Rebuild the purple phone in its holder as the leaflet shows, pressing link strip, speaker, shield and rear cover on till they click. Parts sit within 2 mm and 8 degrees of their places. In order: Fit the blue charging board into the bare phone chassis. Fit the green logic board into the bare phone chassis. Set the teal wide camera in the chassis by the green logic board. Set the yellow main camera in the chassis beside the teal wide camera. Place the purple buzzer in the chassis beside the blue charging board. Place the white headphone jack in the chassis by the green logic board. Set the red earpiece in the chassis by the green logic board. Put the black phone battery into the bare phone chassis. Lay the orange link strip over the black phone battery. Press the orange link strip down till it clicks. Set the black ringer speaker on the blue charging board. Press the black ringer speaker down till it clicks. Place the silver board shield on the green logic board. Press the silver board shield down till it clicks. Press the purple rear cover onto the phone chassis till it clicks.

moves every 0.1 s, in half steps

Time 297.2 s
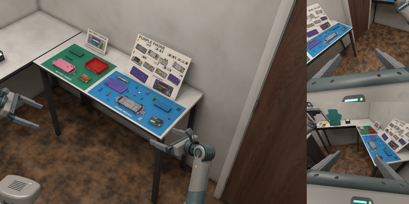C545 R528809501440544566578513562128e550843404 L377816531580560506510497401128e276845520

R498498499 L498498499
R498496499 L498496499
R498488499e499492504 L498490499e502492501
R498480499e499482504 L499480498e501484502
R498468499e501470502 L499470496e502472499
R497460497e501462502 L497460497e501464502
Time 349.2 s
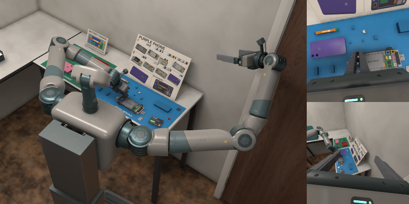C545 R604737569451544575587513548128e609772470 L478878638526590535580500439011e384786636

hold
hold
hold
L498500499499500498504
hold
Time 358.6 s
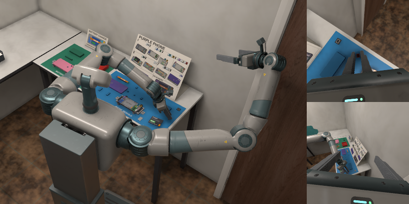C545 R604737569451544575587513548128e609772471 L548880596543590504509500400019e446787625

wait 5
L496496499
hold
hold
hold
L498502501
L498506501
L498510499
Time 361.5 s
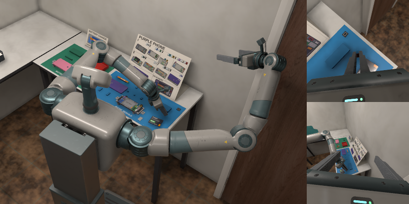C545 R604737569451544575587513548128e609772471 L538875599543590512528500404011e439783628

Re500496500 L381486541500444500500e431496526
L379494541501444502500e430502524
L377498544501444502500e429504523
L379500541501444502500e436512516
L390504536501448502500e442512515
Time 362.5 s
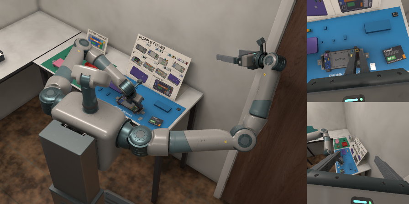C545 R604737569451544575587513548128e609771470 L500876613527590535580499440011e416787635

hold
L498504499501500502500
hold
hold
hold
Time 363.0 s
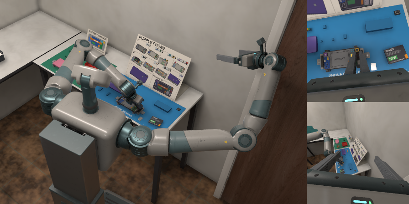C545 R604737569451544575587513548128e609771470 L500877614526590535580500440011e416788635

L498500499
L498502499
L498504499
L498504499
hold
hold
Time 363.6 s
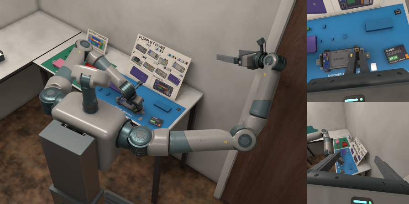C545 R604737569451544575587513548128e609771470 L500878613526590535580500440011e416788635

hold
L498498499499500498504
hold
hold
hold
hold
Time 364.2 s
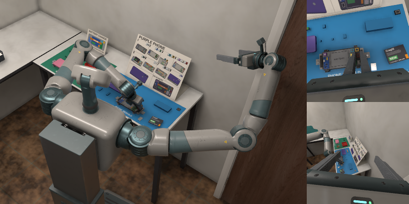C545 R604737569451544575587513548128e609771470 L500878613527590535580500440015e416789635

L498492499
L499484498
L511474488500498500500
L526470474500494500500
L553474451500490500500e584488482
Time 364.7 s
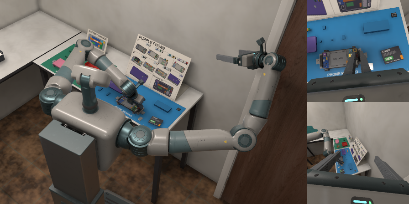C545 R604737569452544575587513548128e609771470 L502875611526590535581500441015e418787635

L574482433500486500540
L590490422501486502540
L594496416498486501540
L586500423498486501535e620518447
L572506431498488501500e600516450
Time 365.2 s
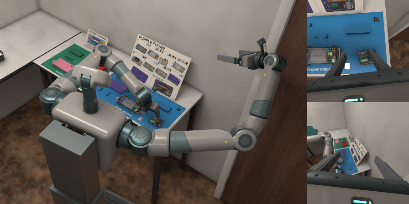C545 R604737569451544575587513548128e609771470 L521873595521591537587500450083e444789626

L549514453500492500500
L529520471
L511522486499498498500
L503518495
L499512498
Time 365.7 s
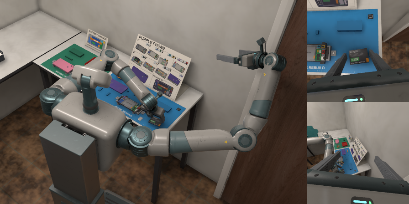C545 R604737569451544575587513548128e609772471 L527878590520591537588500453083e453792620

hold
hold
hold
hold
hold
L496502501
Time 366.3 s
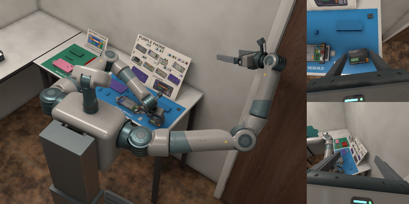C545 R604737569451544575587513548128e609772471 L527878590520591537588500453083e453793620

L498506501
L498510501
L498510499
L498508499
hold
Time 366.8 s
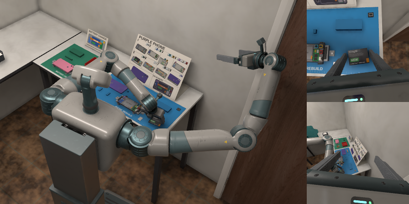C545 R604737569451544575587513548128e609772471 L527880590520591537588500453083e453794620

hold
hold
L498498499500500500487
hold
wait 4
L494488502
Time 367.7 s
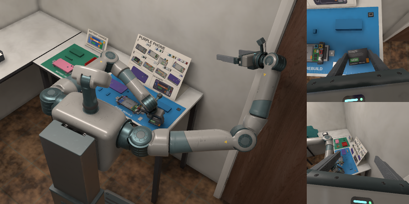C545 R604737569451544575587513548128e609772471 L527880590520591537588500453075e453795620

L486478508
L464464527500504500500
L441460546500508500500
L418464568500510500500e399458552
L402476578500510500500e380464553
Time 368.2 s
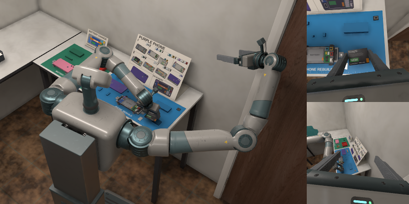C545 R604737569451544575587513548128e609771471 L521875595521591537587500450075e443790626

L393488583500510500500e370474548
L391496584500510500500e360482543
L392498586501510502500e356484535
L395498584500510500500e359484524
L403500576500508500500
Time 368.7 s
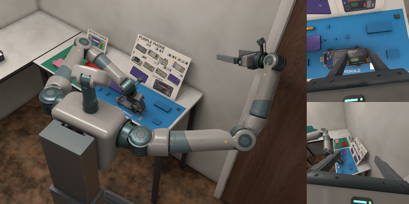C545 R604737569451544575587513548128e609772470 L497873615524591535582500443075e413784636

L418504563500506500500
L442512544501504502500
L464518527
L483520513
L493516504
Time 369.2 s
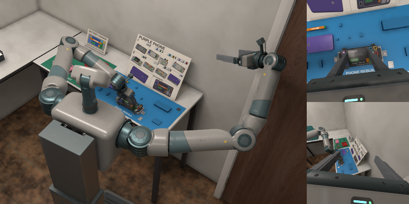C545 R604737569451544575587513548128e609772471 L485876625525591534580500440075e397785637

L496510499
L498504499
L498500499499502498500
hold
hold
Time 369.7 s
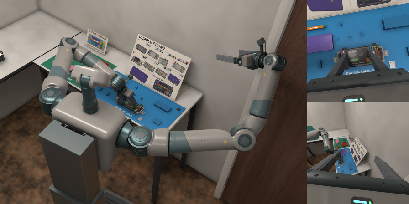C545 R604737569451544575587513548128e609772471 L485878625525591534580500440075e396787637

hold
L498500499
L498502499
L498504499e506496500
L498504501e506496500
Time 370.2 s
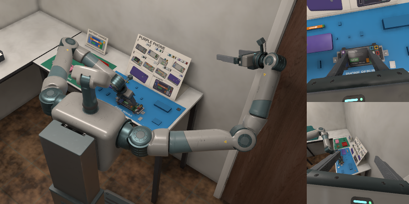C545 R604737569451544575587513548128e609772471 L485878625526591534580500440075e396787637

Le506496500
hold
hold
L498500499500500500510
L498500499500500500505
hold
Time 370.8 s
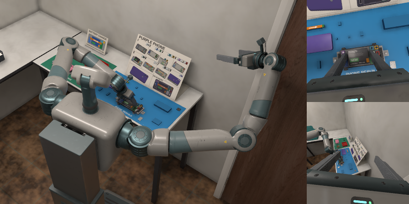C545 R604737569451544575587513548128e609772471 L485879625526591533580500440080e397786637

L498498499
L498494499
L498486499
L495478510502490499500
L489470526502470499500
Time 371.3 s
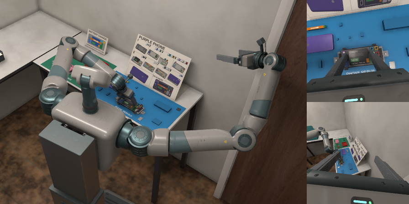C545 R604737569451544575587513548128e609772471 L485876626525591535582500442080e397785637

L481472556502446499500
L471478587500426500500e515494500
L464488614500412500460e517502501
L460494628502406499460e521506502
L459496631502404499460e529512500
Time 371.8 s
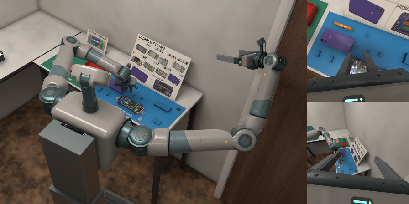C545 R604737569452544575587513548128e609771470 L479873647502591542600500496040e399785637

L456498629504404499479e533514499
L458496629502404499500e543516498
L458496627502404501500e549518496
L461498617502408501500e563522494
L466502604502416501500
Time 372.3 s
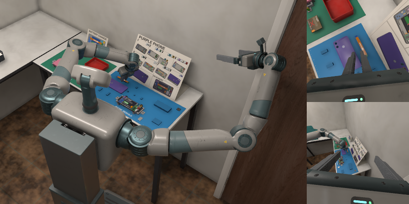C545 R604737569452544575587513548128e609772470 L471873674473590534579501562019e407788636

L473510581502434501500
L482518551504458501500
L489522526504478499500
L493520510
L497514503502498499500
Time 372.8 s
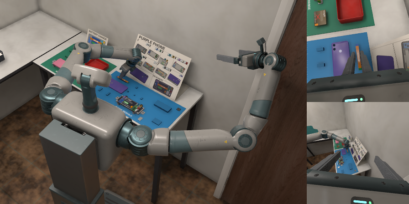C545 R604737569451544575587513548128e609771470 L468877683465590526560500580019e415792635

L498508501
hold
hold
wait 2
L498502499
L496508499
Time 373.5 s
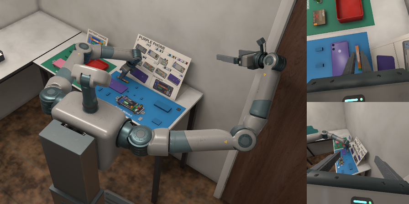C545 R604737569451544575587513548128e609771470 L468878683465590527560500580019e416793635

L495510497
L497510497
L498506499
hold
hold
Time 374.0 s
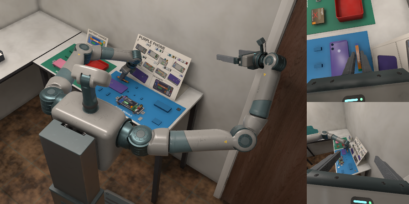C545 R604737569451544575587513548128e609771470 L468880683465590527560500580019e416795635

hold
L498498499500500500490
hold
hold
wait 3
L497488497
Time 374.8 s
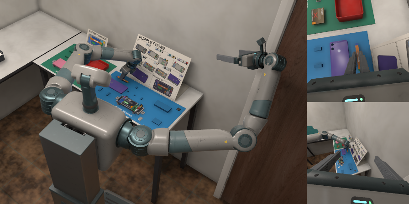C545 R604737569451544575587513548128e609771470 L468880683464590527560500580011e416795635

L498478492
L505466474
L510462449
L520468417
L524478395
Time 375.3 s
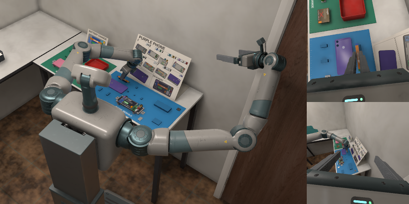C545 R604737569451544575587513548128e609771470 L470874676465590527560500580011e414791635

L528488381
L529494377
L528498375e532502495
L530500375e540502493
L530500375
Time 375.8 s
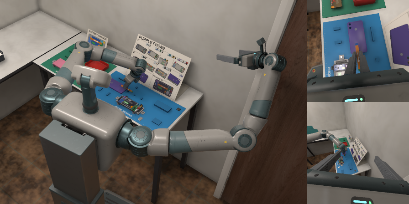C545 R604737569451544575587513548128e609772471 L477873650465589528560499580011e418790635

L529500377
L526502388
L520504405
L514510433
L507516460
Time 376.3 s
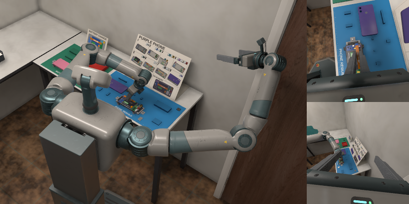C545 R604737569451544575587513548128e609772471 L482874628465589527560499580011e426793632

L503516482
L498514492
hold
hold
hold
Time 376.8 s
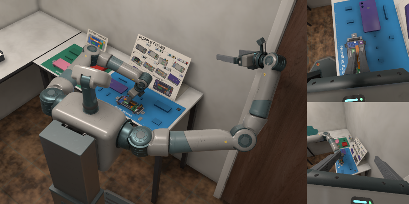C545 R604737569451544575587513548128e609772471 L483877626465590527560500580011e428795632

hold
L498498501
hold
L498500501
L498502501
L498504501
L498504499
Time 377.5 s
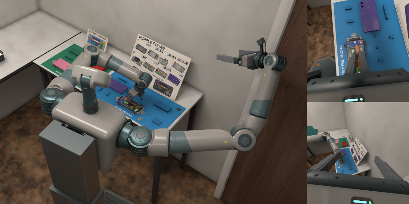C545 R604737569451544575587513548128e609772471 L483877626465590527560500580011e428795632

L498502499
L498502499499500498504
hold
hold
L498494499
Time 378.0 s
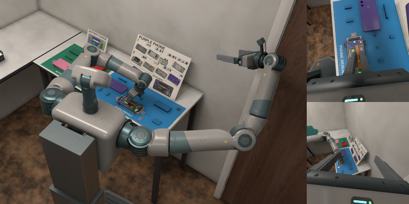C545 R604737569451544575587513548128e609772471 L483878626465590527560500580015e427795632

L498490499
L498488501
L496490501
hold
L496496499
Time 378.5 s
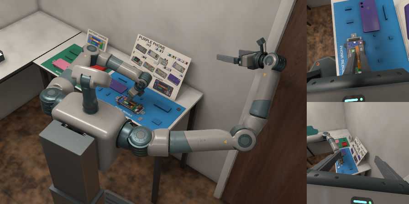C545 R604737569451544575587513548128e609772471 L483876626465590527560500580015e427794632

hold
L498498499500500500485
hold
hold
hold
L498502499
